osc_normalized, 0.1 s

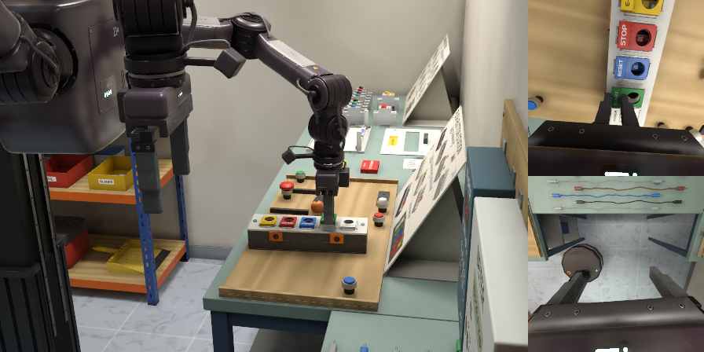R 381 -483 427, 0 0 -100, 0 -100 0, 110. L 533 176 90, 0 1 -100, 3 100 1, 15. Base. Camera 612 -1199 711, -15 92 -35, 99 14 -4

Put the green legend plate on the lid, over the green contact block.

[0.000, 0.000, 0.000, 0.000, 0.000, 0.000, -1.00, -0.009, 0.002, -0.021, 0.000, 0.000, 0.000, 1.00, 0.000, 0.000, 0.000]
